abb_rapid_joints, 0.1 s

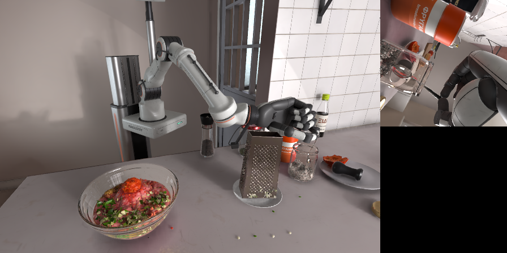R joints 20 47 77 -55 -64 -11, 932 -111 161, 98 -10 -19, 11 99 6, 0, tips 24 54 155, 26 76 157, 9 62 99, -14 58 87, -30 57 79. Torso joints 524. Camera 964 -768 408, -58 73 -35, 79 61 -3
MoveAbsJ [19.8,47.0,77.1,-54.6,-63.8,-11.0], vmax, fine, tool0;
g_MoveTo 0.0;
Set_thumb [24.3,54.2,154.8];
Set_index [26.2,76.5,156.8];
Set_middle [9.2,61.9,99.0];
Set_ring [-13.9,58.2,87.3];
Set_little [-30.5,57.1,79.0];
Set_torso [524.1];

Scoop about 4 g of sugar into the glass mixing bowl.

MoveAbsJ [21.0,50.4,74.4,-53.8,-69.8,-10.1], vmax, fine, tool0;
Set_thumb [24.5,57.3,152.4];
Set_index [26.8,72.9,154.8];
Set_middle [8.5,62.0,99.5];
Set_ring [-14.0,58.4,87.0];
Set_little [-30.0,57.1,79.0];
